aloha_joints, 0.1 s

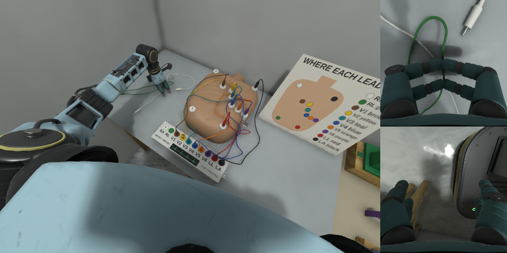R joints -43 7 0 58 -163 18 75, -51 -290 429, -5 0 -100, -5 100 0, 112, tips 19 -66 131, 19 66 131, -19 66 131, -19 -66 131. L joints 44 40 -36 67 55 -85 63, 569 348 799, 11 -8 -99, -60 -80 -1, 0, tips 19 4 110, 19 -7 111, -19 -6 109, -19 6 109. Torso joints 678. Base. Head 20 62. Camera 112 22 1359, 44 16 -88, 33 -94 0
[0.761, 0.690, -0.636, 1.176, 0.952, -1.488, 1.103, 0.00, 0.019, 0.004, 0.110, 0.019, -0.007, 0.111, -0.019, -0.006, 0.109, -0.019, 0.006, 0.109, -0.750, 0.116, 0.005, 1.014, -2.851, 0.322, 1.311, 1.00, 0.019, -0.066, 0.131, 0.019, 0.066, 0.131, -0.019, 0.066, 0.131, -0.019, -0.066, 0.131, 0.678, 0.000, 0.000, 0.000, 0.341, 1.082]

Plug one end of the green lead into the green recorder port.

[0.587, 0.774, -0.557, 1.449, 0.912, -1.521, 1.597, 0.00, 0.019, -0.008, 0.099, 0.019, 0.011, 0.095, -0.019, 0.009, 0.096, -0.019, -0.009, 0.096, -0.749, 0.116, 0.004, 1.014, -2.851, 0.322, 1.311, 1.00, 0.019, -0.066, 0.131, 0.019, 0.066, 0.131, -0.019, 0.066, 0.131, -0.019, -0.066, 0.131, 0.678, 0.000, 0.000, 0.000, 0.339, 1.082]
